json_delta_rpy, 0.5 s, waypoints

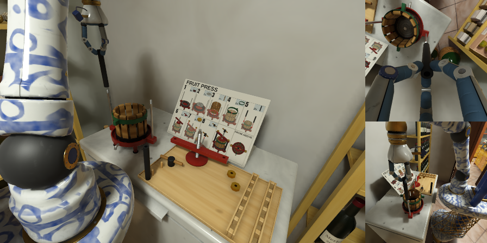R 407 340 403, 1 0 -100, 3 100 0, 14, tips 0 -14 146, 13 8 146, -13 7 146. Base. Camera 9 -330 514, 72 48 -50, 58 -81 5

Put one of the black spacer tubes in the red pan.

{"arm": {"position": {"x": 1.8, "y": -1.6, "z": -126.4}, "rotation": {"roll": -0.3, "pitch": 1.0, "yaw": 0.0}, "grip": 0.00, "thumb": {"thumb_x": 0.0, "thumb_y": 15.4, "thumb_z": -8.2}, "index": {"index_x": -20.6, "index_y": -12.3, "index_z": -13.7}, "middle": {"middle_x": 19.5, "middle_y": -11.1, "middle_z": -12.3}}}
